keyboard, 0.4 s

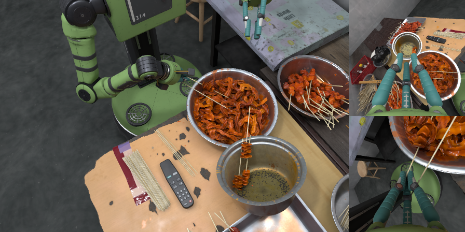R -24 886 657, 53 77 37, 36 19 -91, 6. L 175 582 572, -12 42 -90, -99 0 13, 22. Camera 1504, -7 87 48, 100 8 0

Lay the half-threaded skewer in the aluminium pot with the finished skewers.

R> d1 r20 s2 x5 L> a11 f15 s13 i1 e3 l2
